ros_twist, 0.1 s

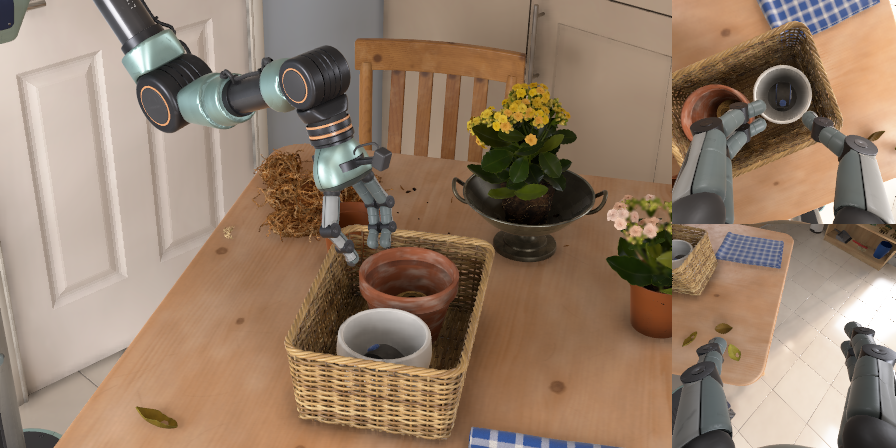R 634 -255 1045, 60 46 -66, 68 -72 12, 126, tips 0 -75 146, 12 74 147, -12 74 147. L 649 307 999, 36 4 -93, 13 -99 1, 40, tips 0 29 146, 12 -28 147, -12 -28 147. Camera 1572 -600 1764, -64 59 -49, 68 73 -1

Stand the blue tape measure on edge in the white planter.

right_twist: {linear: {x: 0.000, y: 0.000, z: 0.000}, angular: {x: 0.00, y: 0.00, z: 0.00}}
right_gripper: {position: 0.126}
right_thumb: {thumb_x: 0.000, thumb_y: 0.000, thumb_z: 0.000}
right_index: {index_x: 0.000, index_y: 0.000, index_z: 0.000}
right_middle: {middle_x: 0.000, middle_y: 0.000, middle_z: 0.000}
left_twist: {linear: {x: -0.011, y: 0.003, z: 0.012}, angular: {x: 0.00, y: 0.00, z: 0.00}}
left_gripper: {position: 0.040}
left_thumb: {thumb_x: 0.000, thumb_y: 0.000, thumb_z: 0.000}
left_index: {index_x: 0.000, index_y: 0.000, index_z: 0.000}
left_middle: {middle_x: 0.000, middle_y: 0.000, middle_z: 0.000}
